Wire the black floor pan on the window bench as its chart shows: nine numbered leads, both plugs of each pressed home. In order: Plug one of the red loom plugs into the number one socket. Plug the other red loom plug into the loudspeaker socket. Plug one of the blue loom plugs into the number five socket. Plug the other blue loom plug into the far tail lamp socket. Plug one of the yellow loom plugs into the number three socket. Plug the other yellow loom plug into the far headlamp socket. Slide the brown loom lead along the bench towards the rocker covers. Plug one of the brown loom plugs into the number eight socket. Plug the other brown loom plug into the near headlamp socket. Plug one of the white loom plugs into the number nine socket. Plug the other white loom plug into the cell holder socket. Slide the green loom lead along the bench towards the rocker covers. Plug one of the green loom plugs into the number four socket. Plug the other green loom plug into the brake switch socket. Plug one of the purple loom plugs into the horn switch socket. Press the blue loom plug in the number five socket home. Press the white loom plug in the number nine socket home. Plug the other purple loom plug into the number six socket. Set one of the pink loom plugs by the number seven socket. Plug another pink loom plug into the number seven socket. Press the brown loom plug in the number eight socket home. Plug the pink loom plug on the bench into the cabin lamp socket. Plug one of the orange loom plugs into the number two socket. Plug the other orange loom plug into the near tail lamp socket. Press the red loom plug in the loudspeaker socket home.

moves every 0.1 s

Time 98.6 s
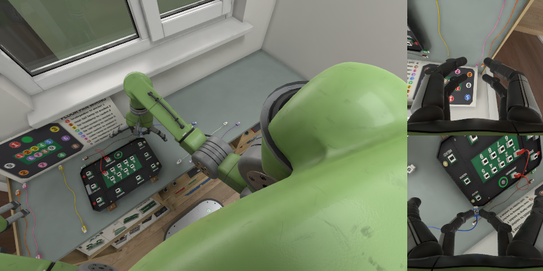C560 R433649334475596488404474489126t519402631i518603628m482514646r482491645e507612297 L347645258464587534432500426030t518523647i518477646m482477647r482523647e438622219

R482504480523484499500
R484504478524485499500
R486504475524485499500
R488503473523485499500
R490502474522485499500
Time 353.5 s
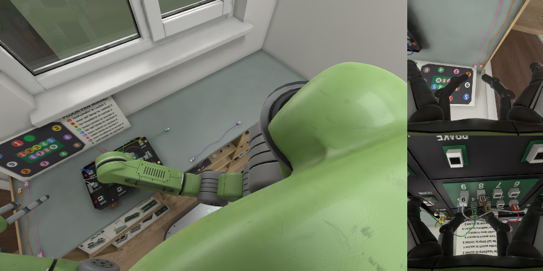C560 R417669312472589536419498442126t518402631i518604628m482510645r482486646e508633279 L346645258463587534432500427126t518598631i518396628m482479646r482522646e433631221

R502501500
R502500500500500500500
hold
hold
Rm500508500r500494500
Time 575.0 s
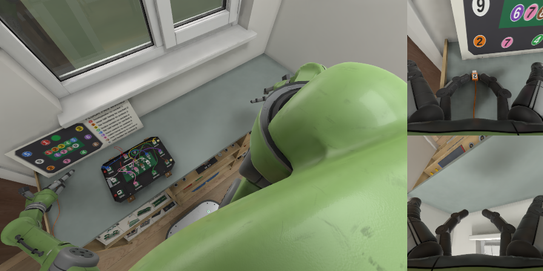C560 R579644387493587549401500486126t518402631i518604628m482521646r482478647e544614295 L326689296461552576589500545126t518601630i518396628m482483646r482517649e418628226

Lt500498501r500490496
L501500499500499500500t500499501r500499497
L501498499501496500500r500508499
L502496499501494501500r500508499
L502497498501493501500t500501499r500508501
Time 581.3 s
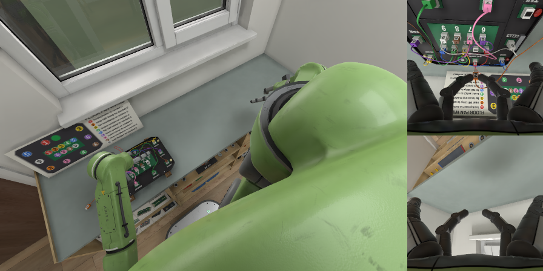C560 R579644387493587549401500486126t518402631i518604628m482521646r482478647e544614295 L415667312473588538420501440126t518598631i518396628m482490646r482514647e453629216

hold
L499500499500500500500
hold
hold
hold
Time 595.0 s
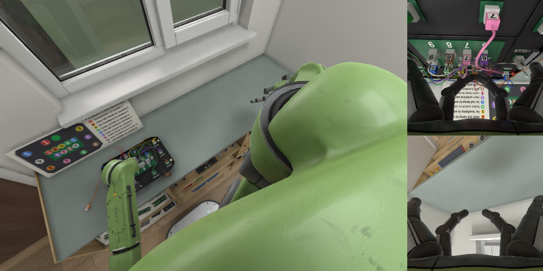C560 R579644387493587549401500486126t518402631i518604628m482521646r482478647e544614295 L414682313470587539420499440126t518599631i518396628m482492646r482507646e453632214

Lm500507498r500490496
Lm500510498r500489496
hold
hold
L500504499500500500500m500503498r500499499
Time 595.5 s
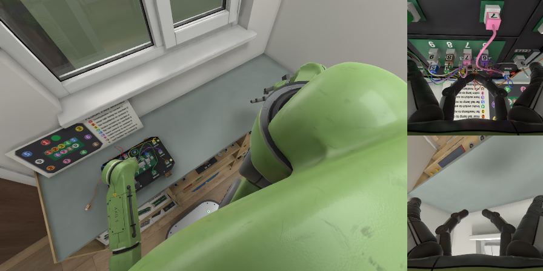C560 R579644387493587549401500486126t518402631i518604628m482521646r482478647e544614295 L414682313470587539420499440126t518599631i518396628m482492647r482507646e453632214

Lm500504496r500498498
L500507498500500500500m500505496r500496498
L500509498m500507496r500495498
L500509499m500509496r500493498
L500508499m500510496r500491498
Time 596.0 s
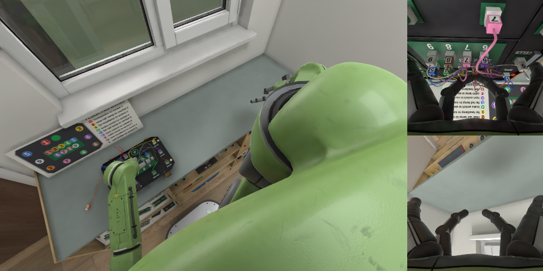C560 R579644387493587549401500486126t518402631i518604628m482521646r482478647e544614295 L414683313469586540420499440126t518599631i518396628m482492645r482508645e453633214

hold
hold
L500508499
hold
Lm500502500r500498500
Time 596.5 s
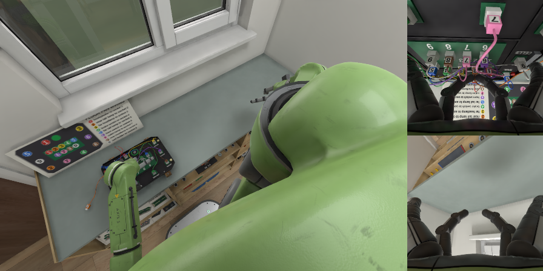C560 R579644388493587549401500486126t518402631i518604628m482521646r482478647e544614295 L414683313469586540420499440126t518599631i518396628m482492645r482508645e453633214

Lm500504500r500497500
Lm500506501r500495500
L500506499m500508500r500494500
L500504499m500509499r500492499
L499502499r500490497
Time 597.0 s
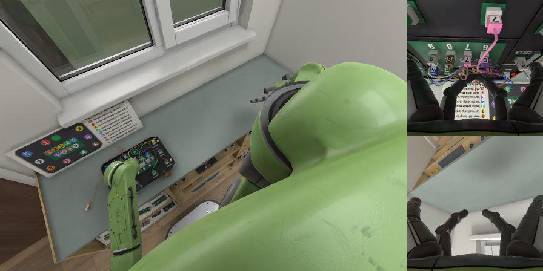C560 R579644387493587549401500486126t518402631i518604628m482521646r482478647e544614295 L414683313469586540420499440126t518599631i518396628m482494647r482508647e453633214

L499500499m500508496r500488495
hold
Lm500500498r500498498
Lm500500498r500497497
Lm500499498r500498497
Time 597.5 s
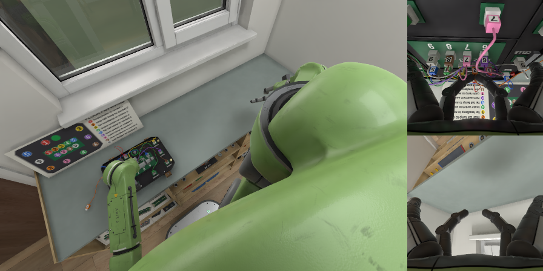C560 R579644387493587549401500486126t518402631i518604628m482521646r482478647e544614295 L414683313470587539420499440126t518599631i518396628m482492646r482508646e453633214

Lm500492499r500508499
Lm500492499r500508499
Lm500491499r500509499
Lm500495501r500506501
Lm500498502r500502502
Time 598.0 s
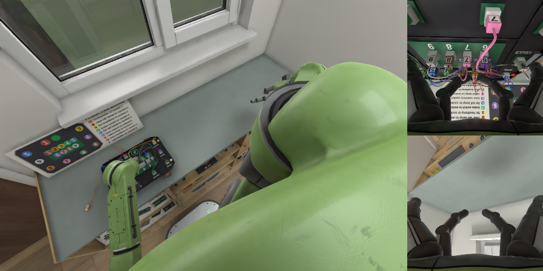C560 R579644387493587549401500486126t518402631i518604628m482521646r482478647e544614295 L415683313470587539420499440126t518599631i518396628m482483645r482517645e453633214

Lm500500502
hold
hold
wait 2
L500496498
L501490497
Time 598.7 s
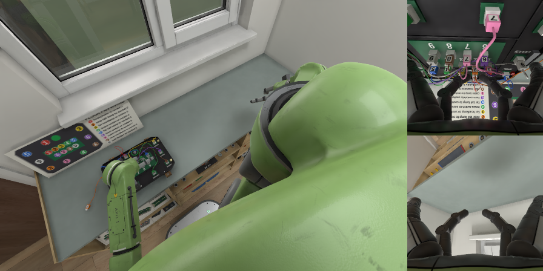C560 R579644387493587549401500486126t518402631i518604628m482521646r482478647e544614295 L415682313470587539420499440126t518599631i518396628m482484647r482516647e453632214

L501478497
L501468497499500500500
L500458499
L500456499
L500462499
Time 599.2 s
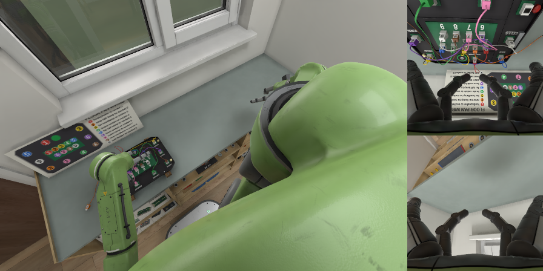C560 R579644387493587549401500486126t518402631i518604628m482521646r482478647e544614295 L415664312470587539420499440126t518599631i518396628m482484647r482516647e453629215

L499471499
L499484499
hold
L500500499
hold
hold
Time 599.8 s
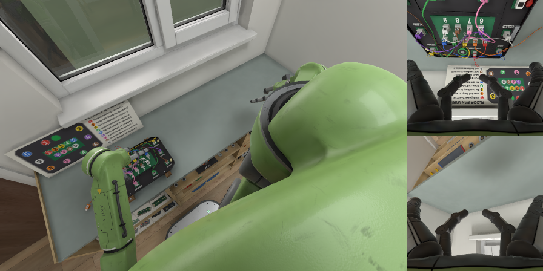C560 R579644387493587549401500486126t518402631i518604628m482521646r482478647e544614295 L415658312470587538420499440126t518599631i518396628m482484647r482516647e452627217

L498500497499502500500
L495501494497505500500
L491503490493510501500
L488505486490514502500
L485507483487518503500
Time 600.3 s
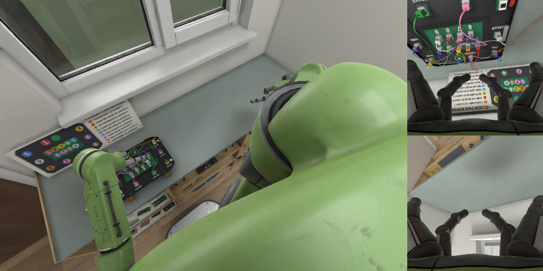C560 R579644387493587549401500486126t518402631i518604628m482521646r482478647e544614295 L411660308474591533411491455126t518599631i518396628m482484647r482516647e452626218

L482508481485520504500
L481507480485521504500
L481507480485521504500
L482506481484521504500
L482504482484521504500
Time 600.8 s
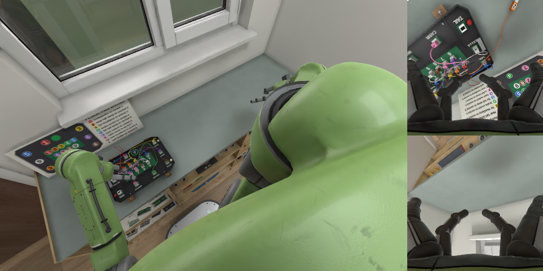C560 R579644387493587549401500486126t518402631i518604628m482521646r482478647e544614295 L402664298477596516403478496126t518599631i518396628m482484647r482516647e450626221

L482501482484521504500
L482500482484521504500
L482499482484521504500
L482498483484521504500
L483499483484521504500
